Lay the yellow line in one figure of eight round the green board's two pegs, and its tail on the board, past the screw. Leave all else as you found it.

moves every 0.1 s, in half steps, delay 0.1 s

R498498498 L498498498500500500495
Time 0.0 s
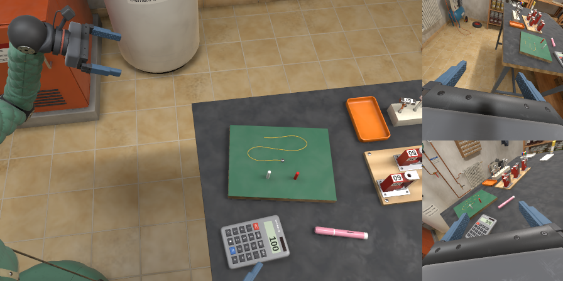C561 R534682274557529577579507439110e463666111 L440690418588545511511503401110e328771433

L508498495500500504500
L525498488501500508485
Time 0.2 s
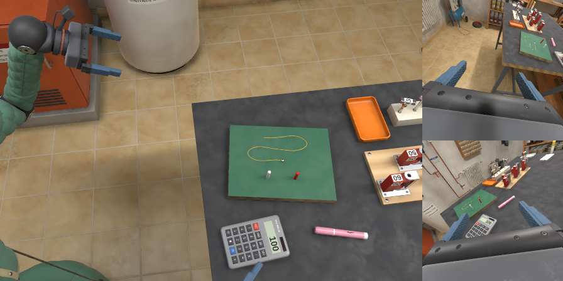C561 R534683274557529577579507439110e464666111 L440690418588546511511503401110e328771433

L546500476499502514500
L566502465498504520488
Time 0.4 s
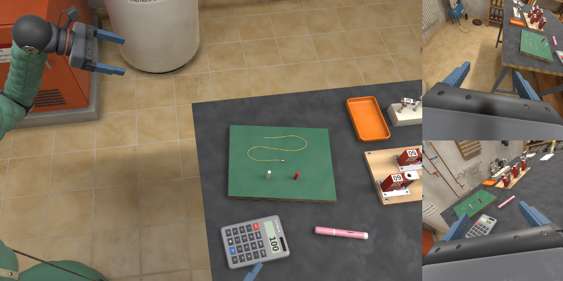C561 R534683273557529577579507439110e463666111 L444690417586549511511504401095e329767436

L571502462498504524500
L572502464500502524500e551388564
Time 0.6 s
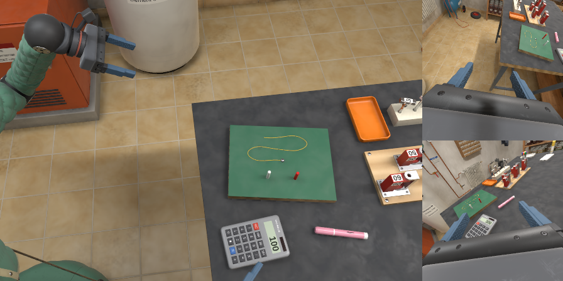C561 R534683274557529577579507439110e463666111 L452691413582556509509504400083e332758443

R498496498 L566502467500502520488e544384555
L556502470499504518500e526382550
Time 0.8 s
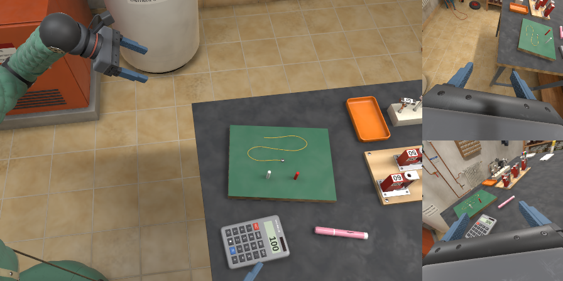C561 R534683274557529577579507439110e464666111 L460691410577563509508504400073e337746450

L544502475499504516500e529400536
L541502479499502514500e555448516
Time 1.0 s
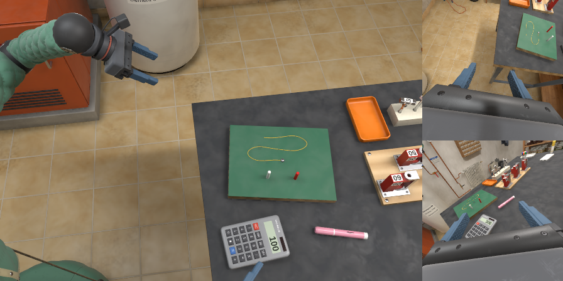C561 R534683274557529577579507439110e464666111 L465692407573568508507505400071e340733455

R498498498 L544504477497502514489e582490500
L554506472497502516500e611512488
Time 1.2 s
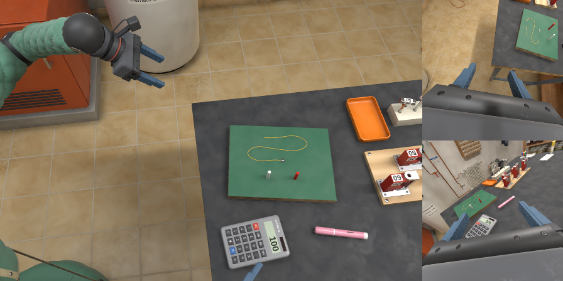C561 R534682273557529577579507439110e463666111 L470693405569572508506505400061e344726457

L562506467497502518500
L570508465500504522489
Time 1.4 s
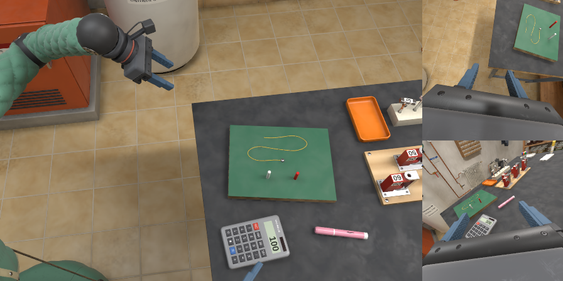C561 R534683274557529577579507439110e464666111 L476694402565576507505504400060e355726457

L577508460500504526500
L585512455498504528488
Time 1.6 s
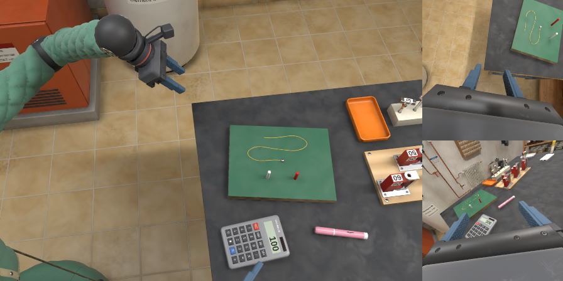C561 R534683274557529577579507439110e464666111 L484695399558581505504504400049e368728454

R498496498 L587514453498504528500e626476464
L585516455498504528489e597440481
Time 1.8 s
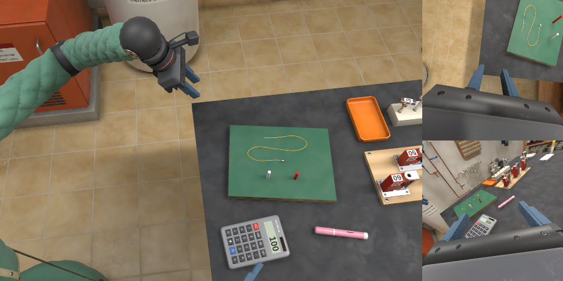C561 R534683273557529577579507439110e463666111 L493697394549587504502503400037e383728450

L583516458500502526500e585418486
R496496500 L583520460498502526492e581414482
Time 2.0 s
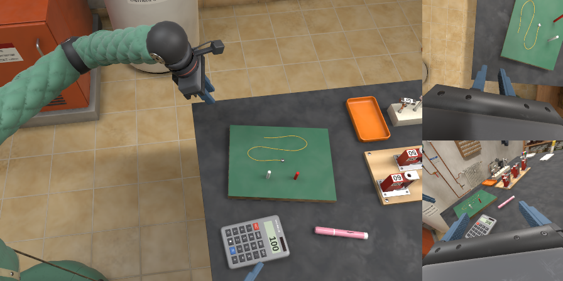C561 R534683273557529577579507439110e463666111 L503699390539592503500503400026e394722448

L585522459498504528500e580416476
R498498500 L583526462498504528500e582416468
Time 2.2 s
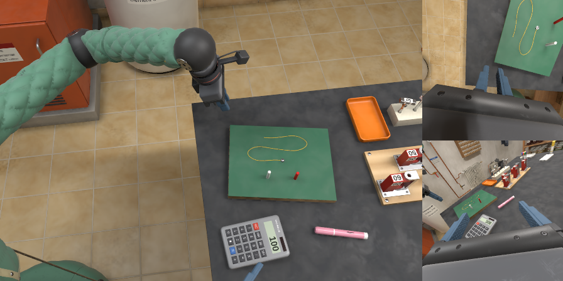C561 R534682273557529577579507439110e463666111 L512701385530596503499503400018e402712446

L583532462498504526500e581416462
L576536466498502524500e571426461
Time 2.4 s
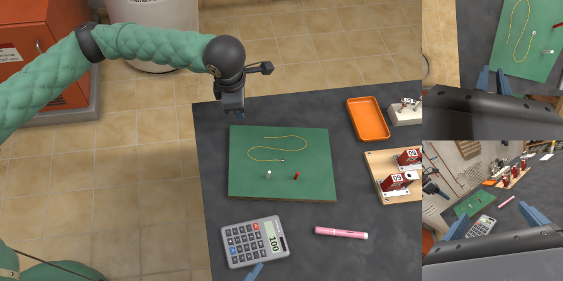C561 R534683273557529577579507439110e463666111 L521705381519598502497502400018e411703443

Re509500509 L564538473498502522500e567438457
L551538482497502518500e555450462
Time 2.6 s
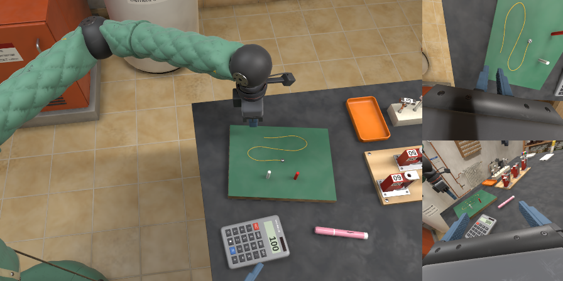C561 R534683273557529577579507439110e463666111 L529709377509600501496502400018e418694439

L531534492497502514500e540468471
R496496502 L516524497499502508500e527490480
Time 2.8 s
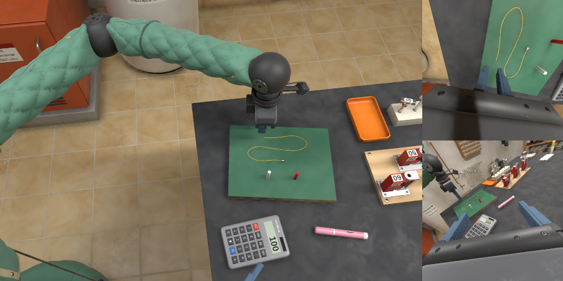C561 R534683273557529577579507439110e463666111 L534713376502600501495501400018e424688436

hold
L500500500
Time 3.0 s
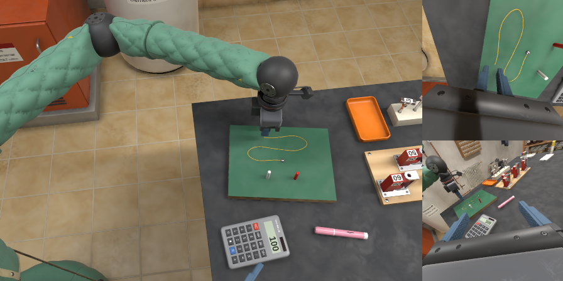C561 R534683273557529577579507439110e463666111 L535716375500600500495500400018e426686434

hold
hold
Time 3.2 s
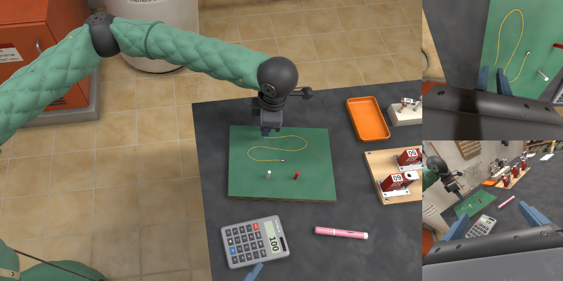C561 R534682273557529577579507439110e463666111 L536716375500600500494500400018e426686434

hold
hold
L494496502
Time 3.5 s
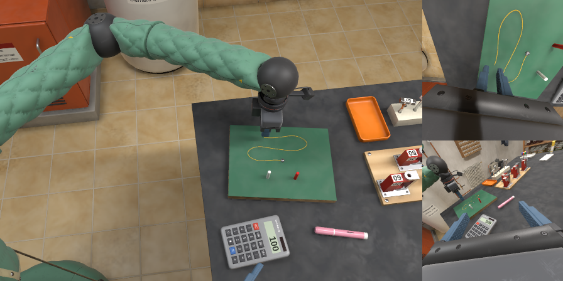C561 R534682273557529577579507439110e463666111 L536716375500600500494500400018e426686434

hold
hold
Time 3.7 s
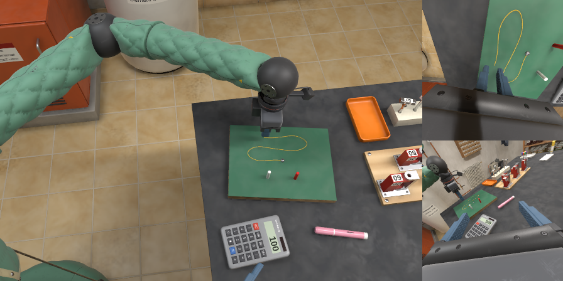C561 R534683273557529577579507439110e463666111 L536716375500600500494500400018e426686434

hold
L504510498
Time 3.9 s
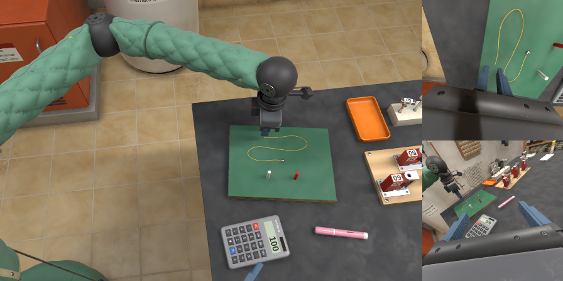C561 R534682273557529577579507439110e463666111 L535715375500600500495500400018e426686434

L508524495
L508530495498498500500
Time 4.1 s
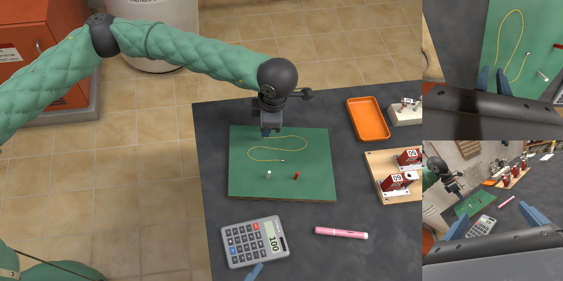C561 R534682273557529577579507439110e463666111 L536717375500600500495500400018e426686434

L504526498
L500520500500500500500
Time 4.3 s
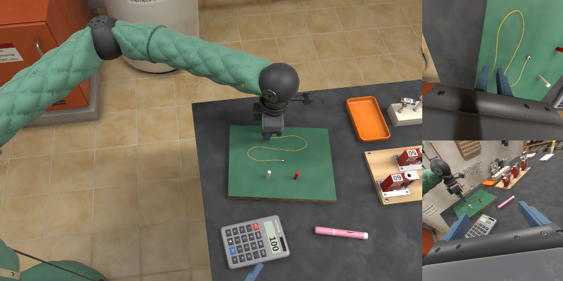C561 R534683273557529577579507439110e463666111 L537720374500600500495500400018e427688433

L498514502
L496506502
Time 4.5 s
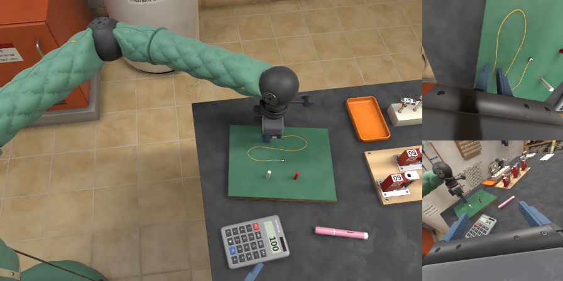C561 R534683273557529577579507439110e463666111 L537723374500600500495500400018e427689433

L496502502
hold
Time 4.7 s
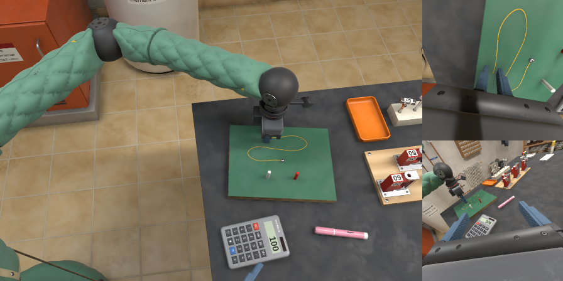C561 R534682273557529577579507439110e463666111 L537723374500600500495500400018e427690433

L498500500500500500491
hold
hold
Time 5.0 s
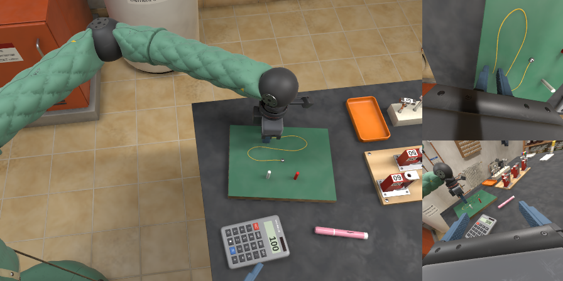C561 R534682273557529577579507439110e463666111 L537723374500600500495500400018e427690433

hold
hold
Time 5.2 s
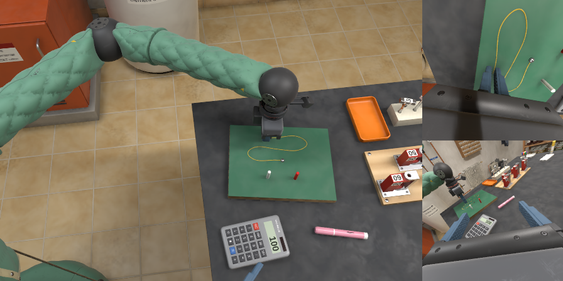C561 R534682273557529577579507439110e463666111 L537723374500600500495500400008e427690433

L498500502500500500492
hold
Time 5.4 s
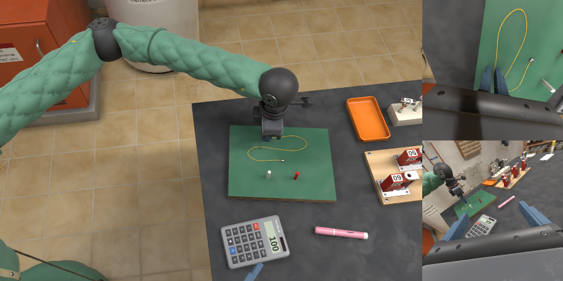C561 R534683273557529577579507439110e463666111 L537723374500600500495500400000e427690433

hold
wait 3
L496488500
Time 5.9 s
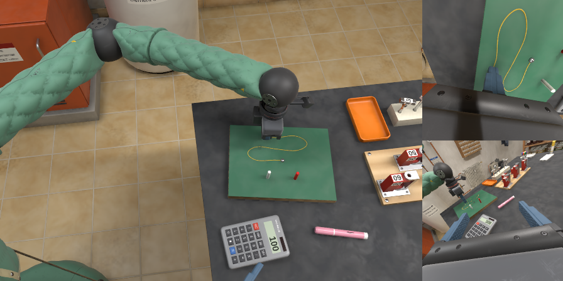C561 R534683273557529577579507439110e463666111 L537723374500600500495500400000e427690433

L494472500
L492454499499500492500
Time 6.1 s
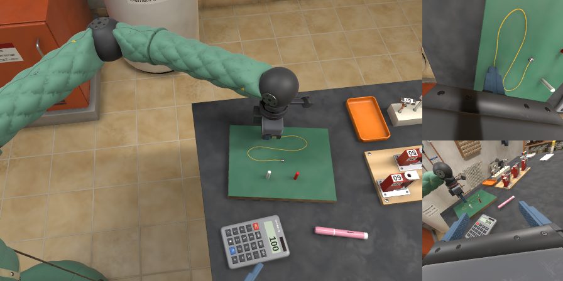C561 R534683273557529577579507439110e463666111 L537722374500600500495500400000e427689433

L486444499499500484500
L478430498498500474500
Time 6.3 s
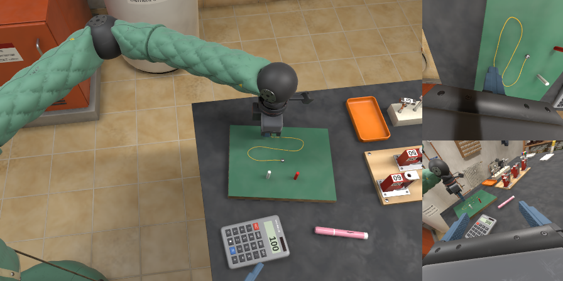C561 R534683273557529577579507439110e463666111 L536717374503600500495500400000e426688434

L469420494498500468500
L463412491497500466500
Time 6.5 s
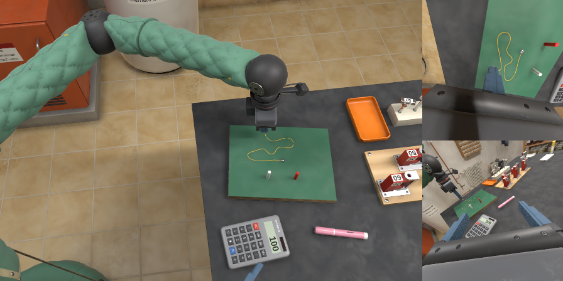C561 R534682273557529577579507439110e463666111 L534710374513599500495500400000e422686436

L461412489497500464500
L459414487497500464500
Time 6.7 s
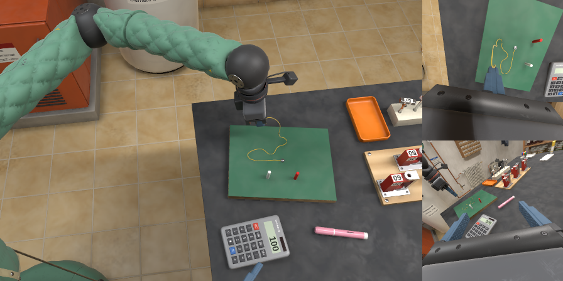C561 R534682273557529577579507439110e463666111 L530701372526597499495500400000e417684440

L457414485497500464500
L457414483497500464500
